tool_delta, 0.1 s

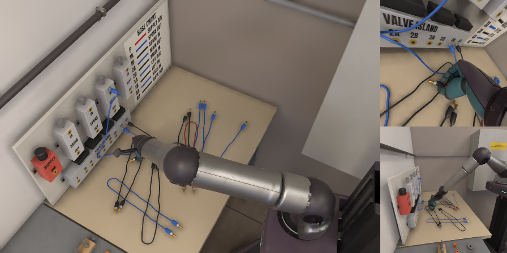R -202 1266 794, -10 99 -4, -27 1 96, 4, tips 16 32 124, 16 59 125, 6 43 72, -10 41 64, -21 39 58. Base. Camera 1280, 0 80 59, 100 0 0

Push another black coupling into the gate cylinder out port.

R503497507501508484499t499502500i500501501m500500500r500500500l500500500 B500500500
